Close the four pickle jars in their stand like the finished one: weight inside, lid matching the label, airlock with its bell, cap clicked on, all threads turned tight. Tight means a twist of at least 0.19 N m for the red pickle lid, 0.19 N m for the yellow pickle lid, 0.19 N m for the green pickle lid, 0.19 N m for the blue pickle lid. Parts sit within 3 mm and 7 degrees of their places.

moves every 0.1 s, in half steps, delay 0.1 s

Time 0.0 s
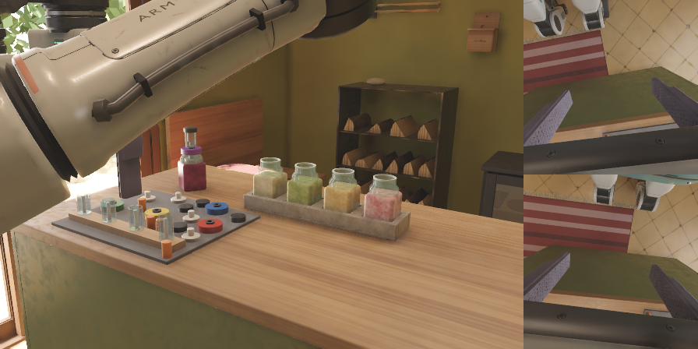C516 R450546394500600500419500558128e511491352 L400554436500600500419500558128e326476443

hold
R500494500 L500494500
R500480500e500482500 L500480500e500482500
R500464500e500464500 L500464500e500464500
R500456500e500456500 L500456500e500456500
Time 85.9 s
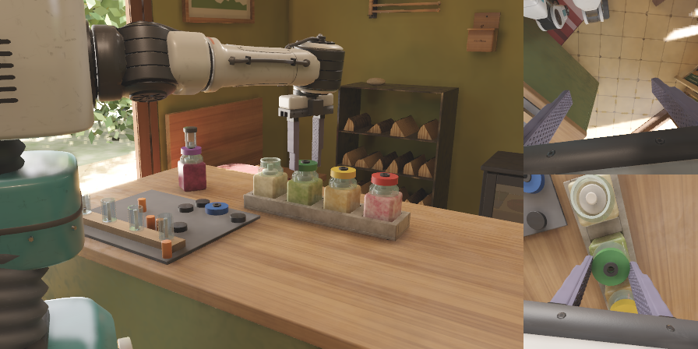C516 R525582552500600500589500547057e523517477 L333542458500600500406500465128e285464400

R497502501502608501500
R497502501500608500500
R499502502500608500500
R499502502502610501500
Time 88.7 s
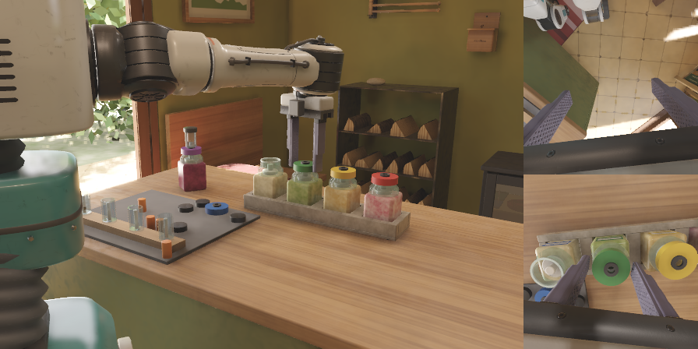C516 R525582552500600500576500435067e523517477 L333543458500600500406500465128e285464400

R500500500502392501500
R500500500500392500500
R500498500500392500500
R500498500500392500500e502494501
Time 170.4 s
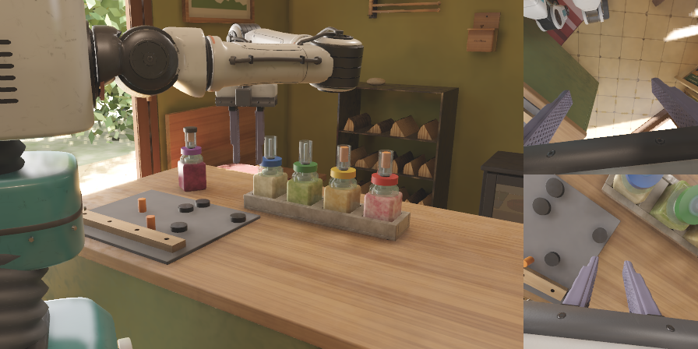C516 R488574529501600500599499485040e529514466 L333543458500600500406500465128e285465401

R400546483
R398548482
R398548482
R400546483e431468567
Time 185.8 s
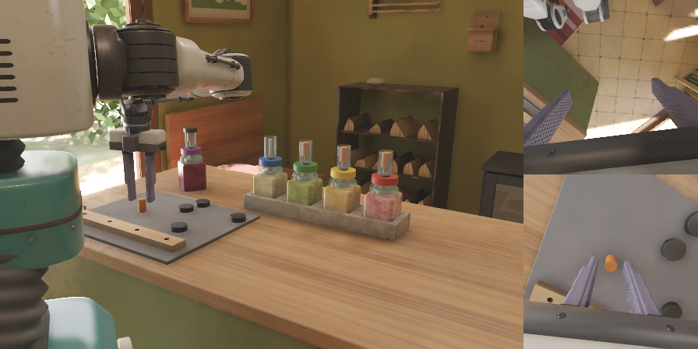C516 R424603551500600500597500475039e483523507 L333543458500600500406500465128e285465401

hold
hold
hold
hold
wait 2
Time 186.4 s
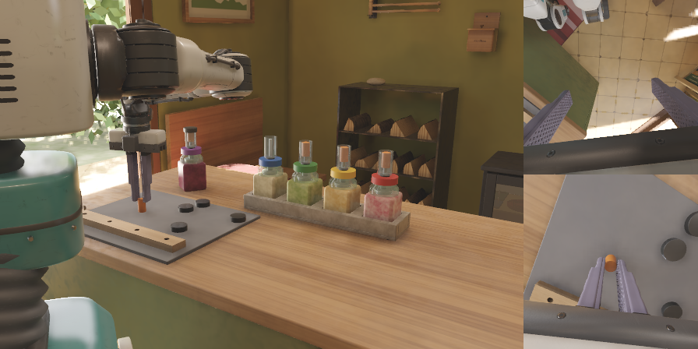C516 R424603551500600500597500476019e483523507 L333543458500600500406500465128e285465401

R500500500500500500492
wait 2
R512480502
R528458506
R552442510500498500500
R572436513e552464480
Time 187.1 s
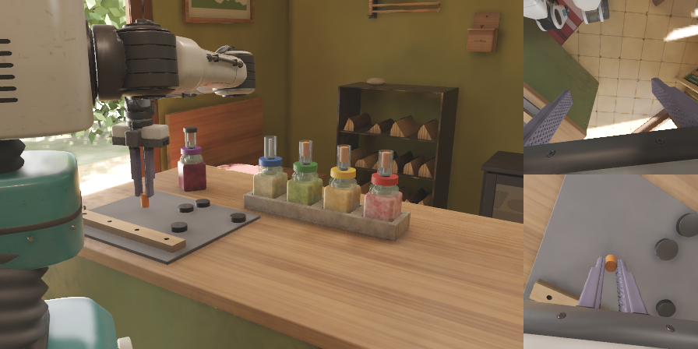C516 R426598552500600500597500475019e486521506 L333543458500600500406500465128e285465401

R582432515500498500500
R586434514
R588436515498498499500
R589436518
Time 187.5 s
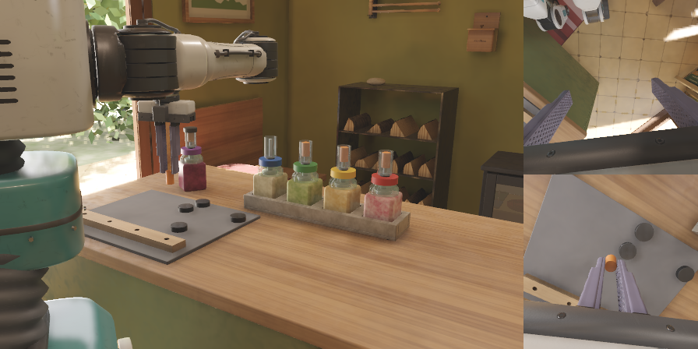C516 R444584555500600500597500477019e497514501 L333543458500600500406500465128e285465401

R589438518500498500500
R590440516
R590442516501498498500
R592444516
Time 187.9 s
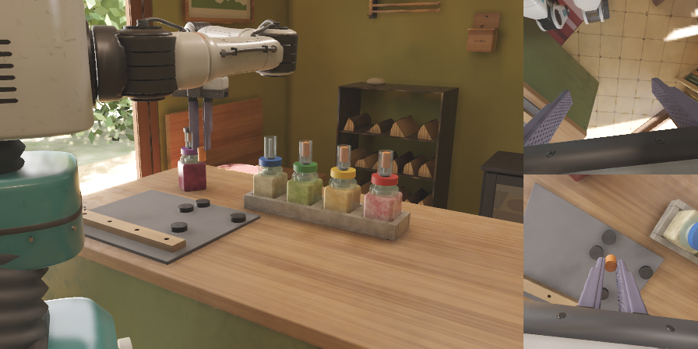C516 R464570558499600500598501478019e506510496 L333543458500600500406500465128e285465401

R594446517499498497500
R594448517
R596454518501498498500
R596462518501496498500
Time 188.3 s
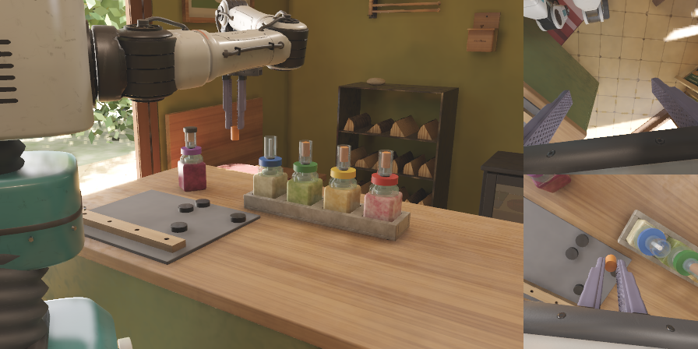C516 R484558562499600500598500480019e509507493 L333543458500600500406500465128e285465401

R582478515
R562494512
R534500506
R509500503
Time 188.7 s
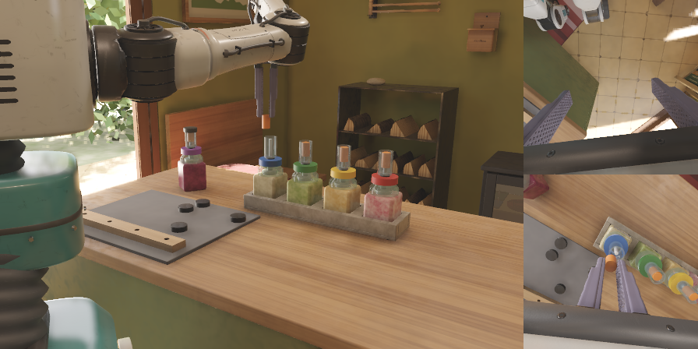C516 R502553565500600500598500481019e509505493 L333543458500600500406500465128e285465401

hold
hold
R500514500
R500528500
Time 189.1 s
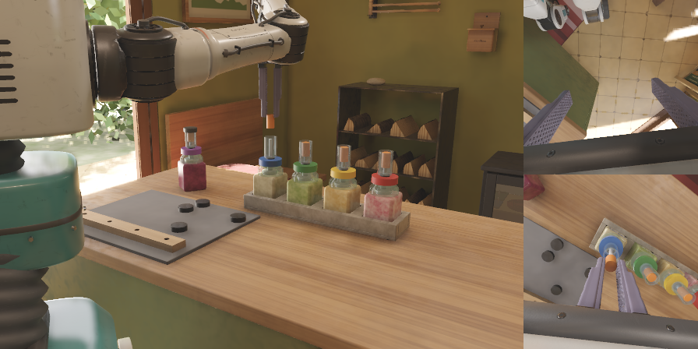C516 R503552565500600500598500482019e509505493 L333543458500600500406500465128e285465401

R500534500
R500534500
R500532500
R501528498
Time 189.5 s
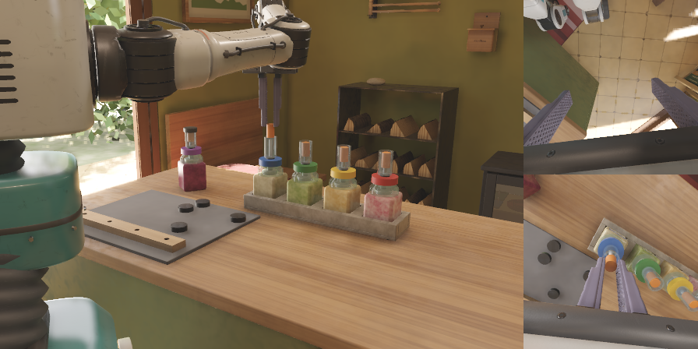C516 R503559565500600500598500482019e510507492 L333543458500600500406500465128e285465401

R500524500
R500516500
R500508500
hold
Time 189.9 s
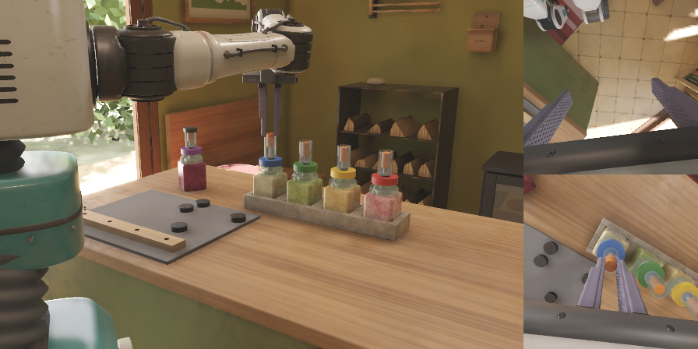C516 R504564565500600500598500482019e511509491 L333543458500600500406500465128e285465401

R500500500
Re501492498
hold
hold
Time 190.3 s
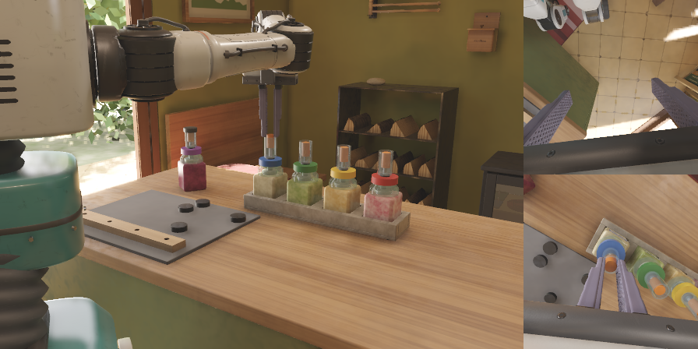C516 R504565565500600500598500482019e511508491 L333543458500600500406500465128e285465401

R500500500500500500521
hold
hold
hold
hold
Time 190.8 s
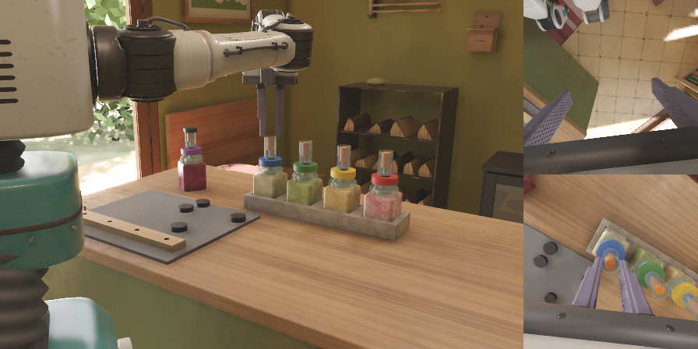C516 R504565565500600500598500482037e511508491 L333543458500600500406500465128e285465401

hold
R498498499
R485484499500502500500
R468470499500504500518
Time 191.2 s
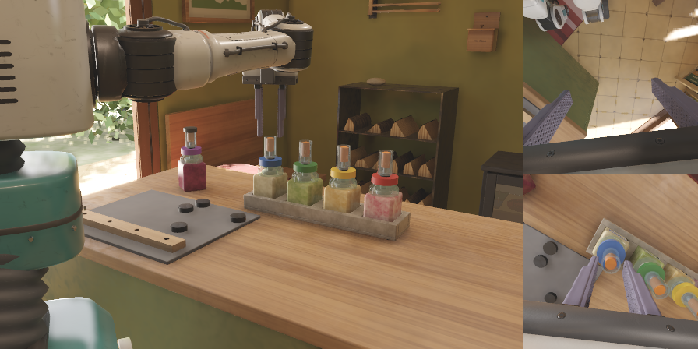C516 R503565565500600500598500482040e511508491 L333543458500600500406500465128e285465401

R437474498500508500500
R408488496500512500500
R398512495500512500500
R400534494499512502500
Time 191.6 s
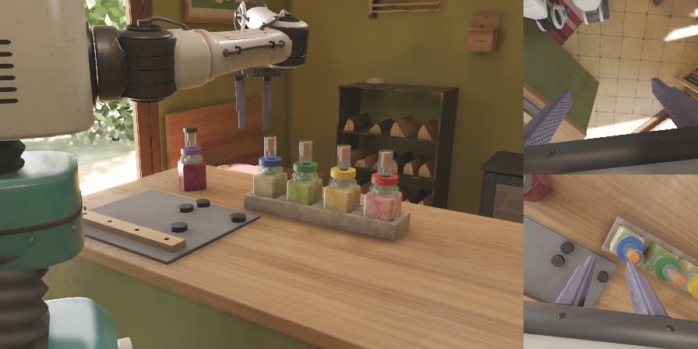C516 R490560565500600500597500476058e509507493 L333543458500600500406500465128e285465401

R411556493499512502500
R420572497499512502500
R437586498500512500500
R449594499500512500500
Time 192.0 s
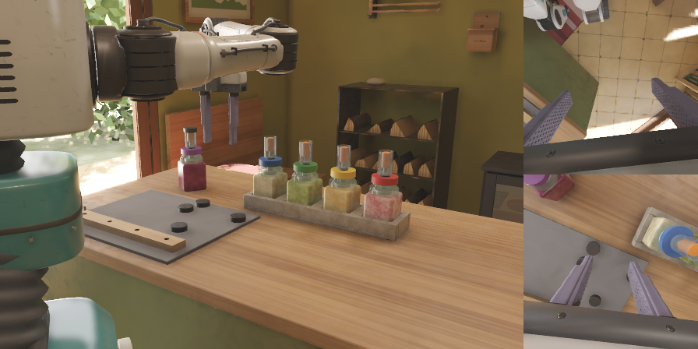C516 R470571563500600500594500467058e504511497 L333543458500600500406500465128e285465401

R463600497499512502500
R473598499501512503500
R483584500502510501500
R492564499502508501500e492516504
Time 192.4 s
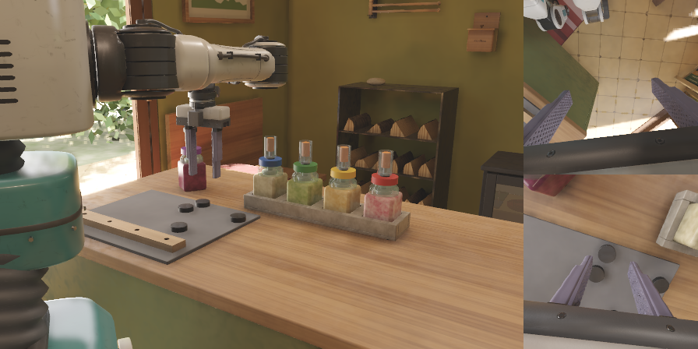C516 R461593563500600500591500458058e500518499 L333543458500600500406500465128e285465401

R496536499
hold
hold
hold
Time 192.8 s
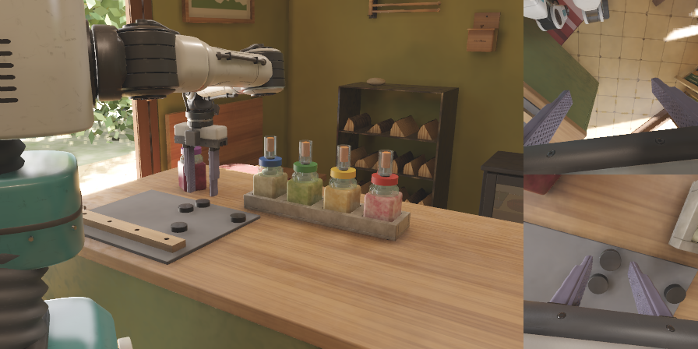C516 R460602563500600500589500455058e499521500 L333543458500600500406500465128e285465401

hold
hold
R500510500
R500522500
R500530500
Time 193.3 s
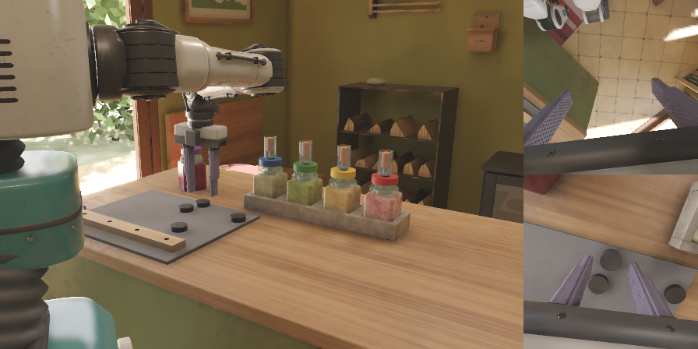C516 R460602563500600500589501455058e499521500 L333543458500600500406500465128e285465401

R500532500
R500526500
R500516500
hold
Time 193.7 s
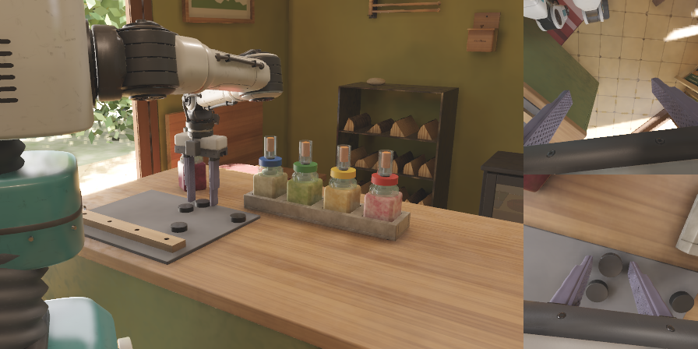C516 R460609563500600500589500455058e498523500 L333543458500600500406500465128e285465401

hold
R500500500498500499474
hold
R499500502500500500500
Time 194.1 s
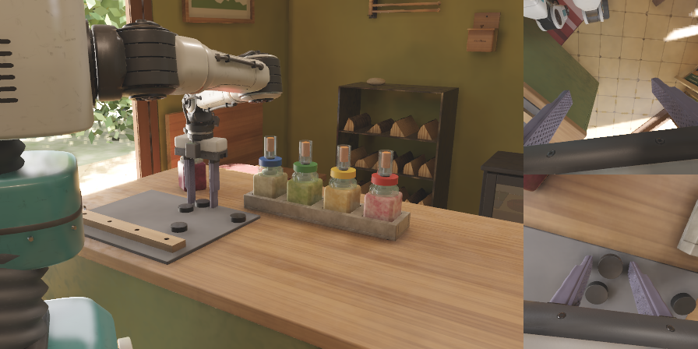C516 R460610563500600500589500455058e497524500 L333543458500600500406500465128e285465401

hold
hold
hold
hold
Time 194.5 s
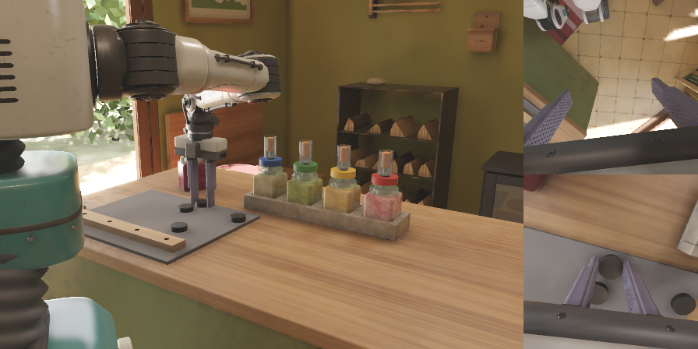C516 R460610563500600500589500455038e497524501 L333543458500600500406500465128e285465401

hold
R505478498
R512454496500502500500
R527434491500504500500
R542422485500506500500
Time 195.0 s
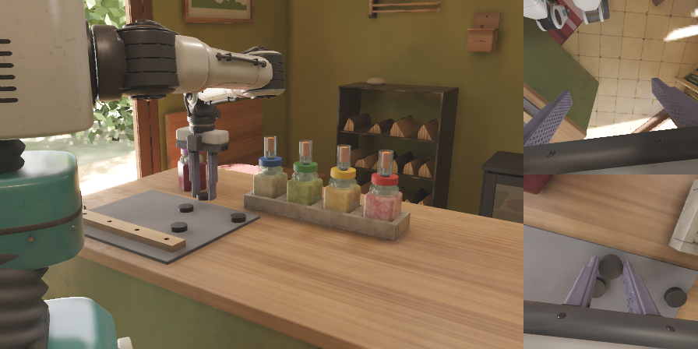C516 R462603562500600500589500454038e499522500 L333543458500600500406500465128e285465401

R556420480500508500500
R563424478498508499500
R566428475498506499500
R571432475498506499500
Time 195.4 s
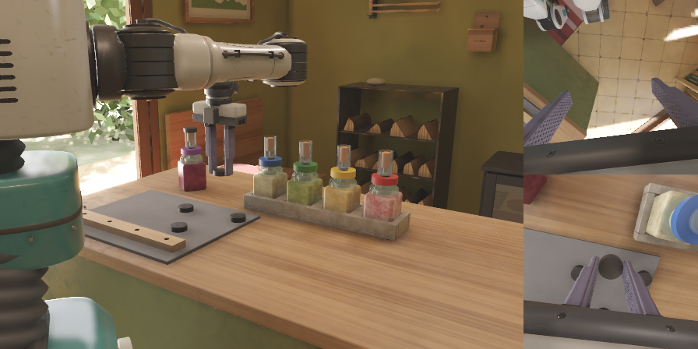C516 R474586558500600501586500449038e509516493 L333543458500600500406500465128e285465401

R575438474498508499500
R580444474498508499500
R582448472500506500500
R585450471500506500500
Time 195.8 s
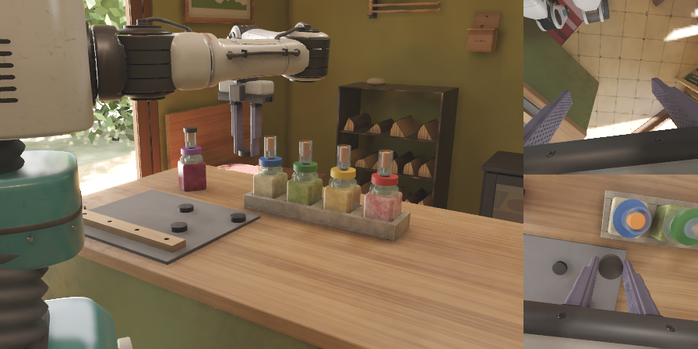C516 R491572552500600500583500445038e518512484 L333543458500600500406500465128e285465401

R587456470498506499500
R587460470498508499500
R590464469500508500500
R591466467500506500500
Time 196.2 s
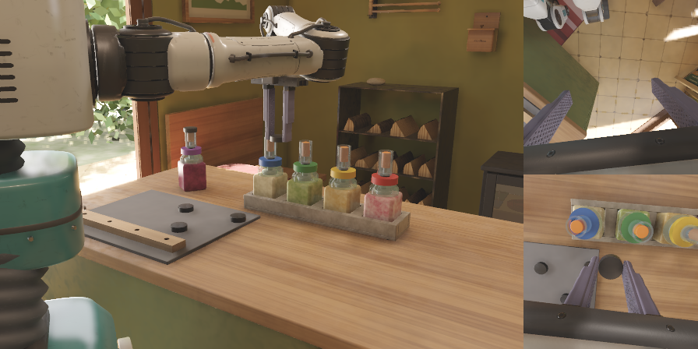C516 R510562545500600500580500440038e525511474 L333543458500600500406500465128e285465401

R593472468501506498500
R593476468499508497500
R594482468498508499500
R596486469500506500500
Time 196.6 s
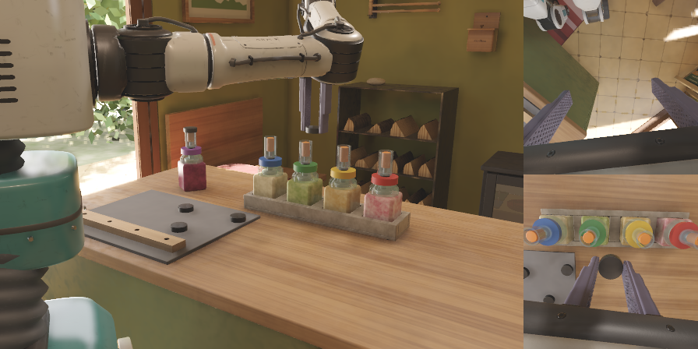C516 R531556538500600500577500436038e529511467 L333543458500600500406500465128e285465401

R595492466501506498500
R595500466501508498500
R594508468499508497500
R592514469499506497500
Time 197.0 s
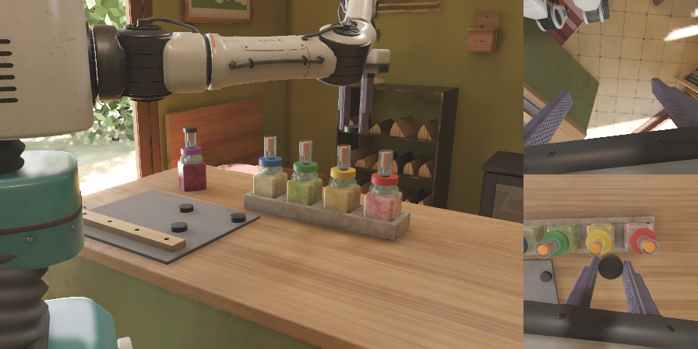C516 R552555530499600500574501432038e531511462 L333543458500600500406500465128e285465401

R575518474501504498500
R556518482501504498500
R529510491
R509502499
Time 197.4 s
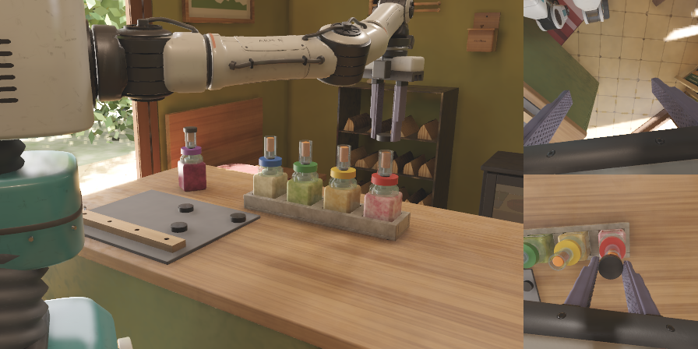C516 R567559525499600500571500430038e531511462 L333543458500600500406500465128e285465401

hold
hold
R497508497510502491500e516514455 Le500500500
R496516494519502482500
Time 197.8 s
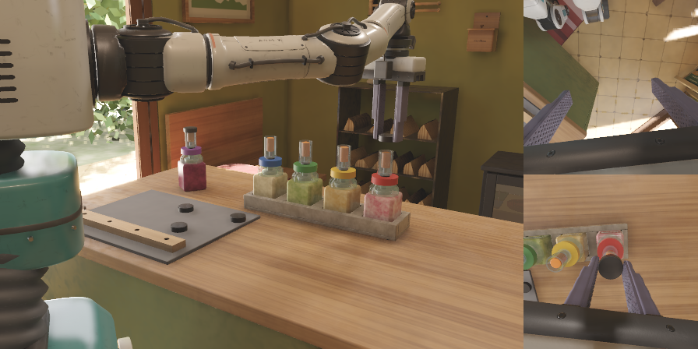C516 R567559525501600501571500430038e531511462 L333543458500600500406500465128e285465401

R492520493523500478500
R495518496523500478500
R497516501521500482500
R501512504517498487500
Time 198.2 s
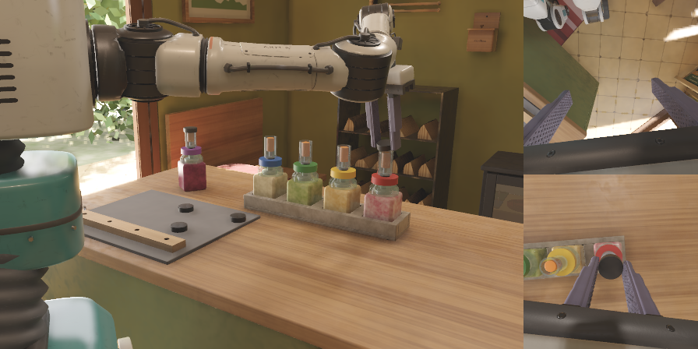C516 R566563524518597517571499429038e536515443 L333543458500600500406500465128e285465401

R502506505509498493500
R503502503
R503502503
R503502503
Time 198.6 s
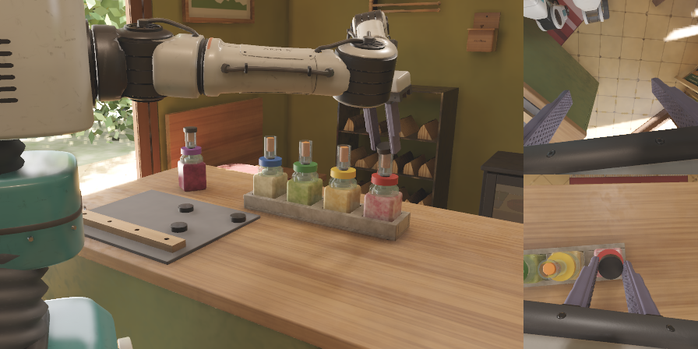C516 R567564525523595523571500430038e536517437 L333543458500600500406500465128e285465401

R501500503497500503500
R501500503494500506500
R502502501488500510500
R502504501484500515500
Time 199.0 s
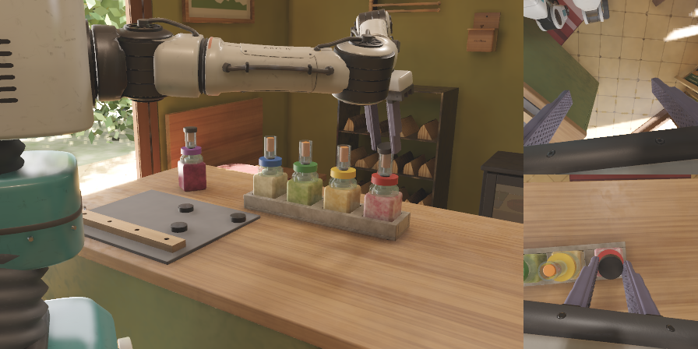C516 R567565525519596520571500430038e536516440 L333543458500600500406500465128e285465401

R500504500481500517500
R500502500481500517500
R500502500484500515500
R498504499486500514500
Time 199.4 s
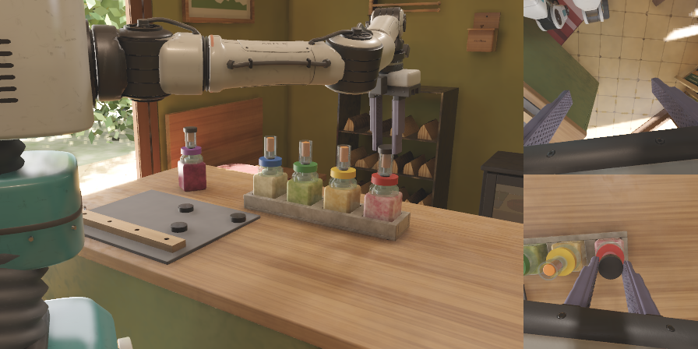C516 R567565525506600506571500430038e534513452 L333543458500600500406500465128e285465401

R498504499490500509500
hold
R501500498498500499500
hold
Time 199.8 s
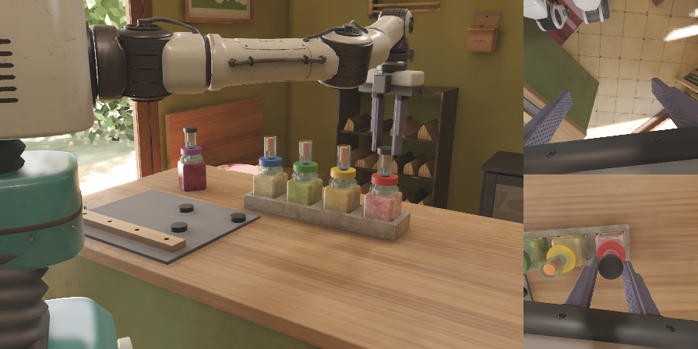C516 R567566525500600500571500430038e532512460 L333543458500600500406500465128e285465401

hold
R499504502
R500506500499500502510
R500504500
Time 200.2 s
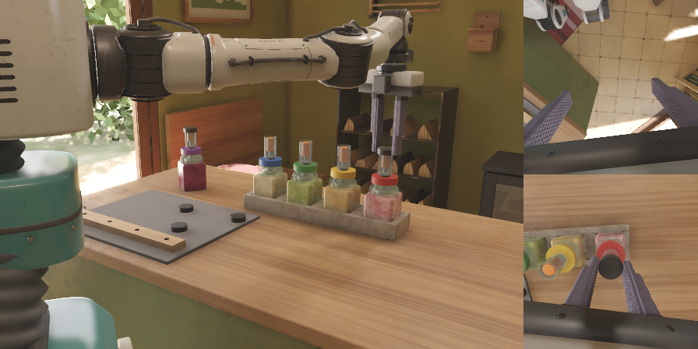C516 R567567525500600500571500430038e532512460 L333543458500600500406500465128e285465401

hold
hold
R501498498
R501482498
R500466500
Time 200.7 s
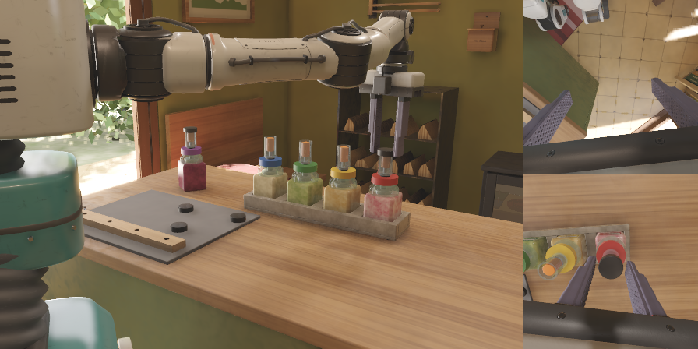C516 R567566525500600500571500430048e532512461 L333543458500600500406500465128e285465401

R499474502
hold
R500500500
R500500500500500500468
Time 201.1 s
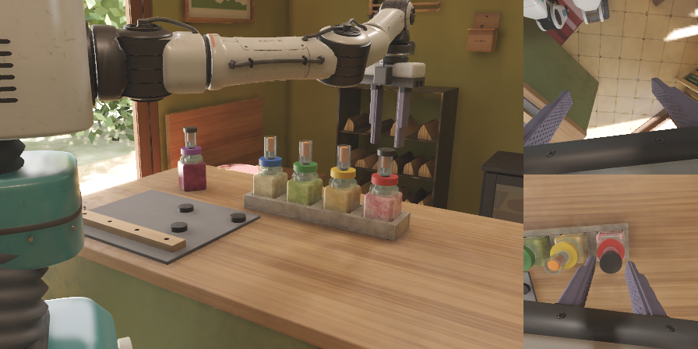C516 R567562525500600500571500430048e531512462 L333543458500600500406500465128e285465401

hold
hold
hold
hold
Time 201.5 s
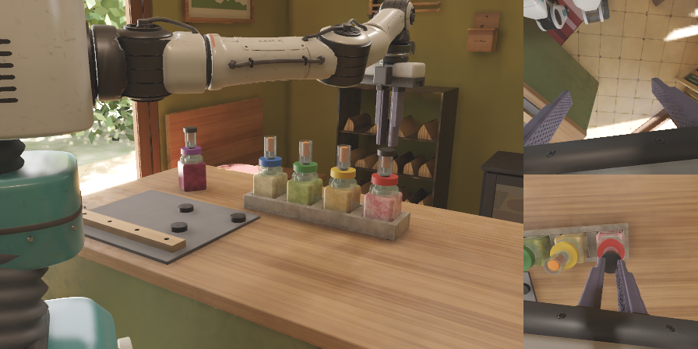C516 R567562525500600500571500430016e531512462 L333543458500600500406500465128e285465401

hold
R500502500
R500512500
R500524500
R500526500
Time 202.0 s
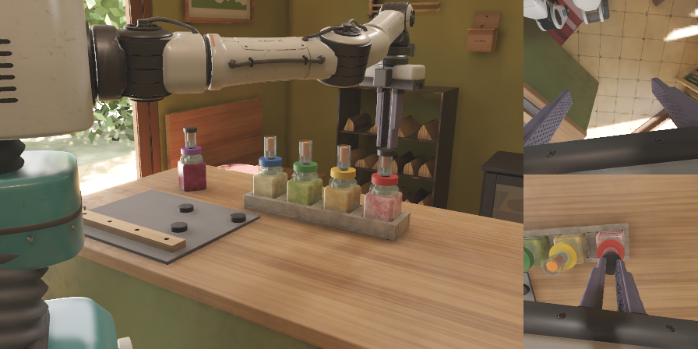C516 R567564525500600500571500430016e531512461 L333543458500600500406500465128e285465401

R500522500
R500528500
R502534501
hold
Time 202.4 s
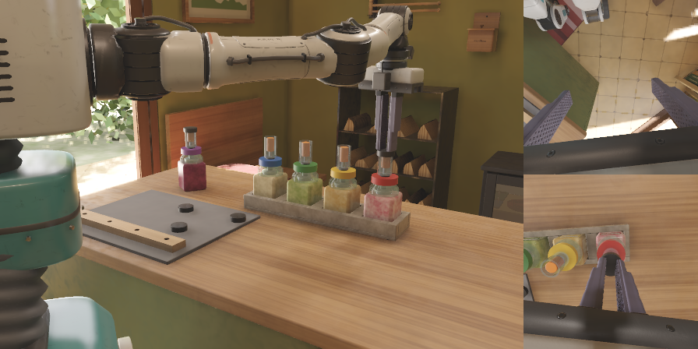C516 R567564525501600501571500430016e532512460 L332543457500600500406500465128e285465401

R503536499
hold
hold
R502510501
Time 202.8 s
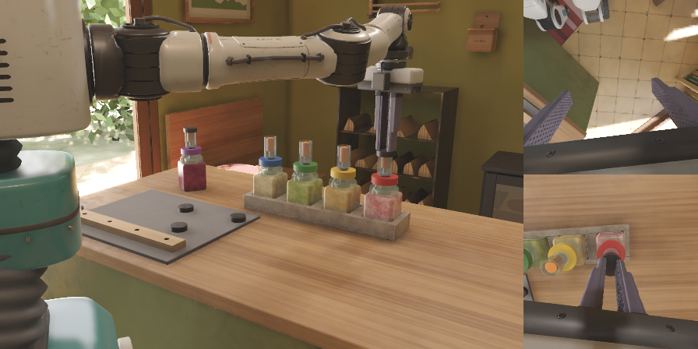C516 R567565525501600501571500430016e532512460 L332543457500600500406501465128e285465401

R496488501497500503540
R460474500499500502540
R419466494500498500540
R400482494500498500540e511510464
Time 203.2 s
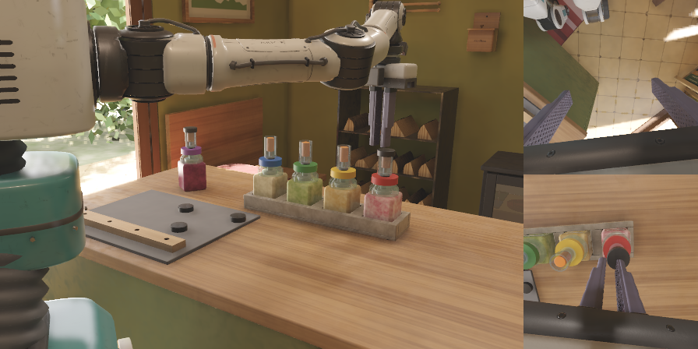C516 R561561525500600500571500430016e532512459 L333543458500600500406500465128e285465401

R395506496499498502535e509512469 Le503496499
R396522494e505510474
R395528496501498503500
R396532494499498502500
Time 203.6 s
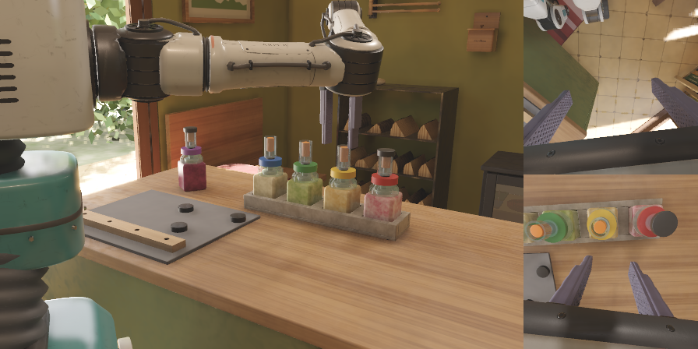C516 R535564524501600500573500431058e534514451 L333542458500600500406500465128e285464400

R396534494499498502500
R397538497
R399540497499498502500
R399540497499496502500
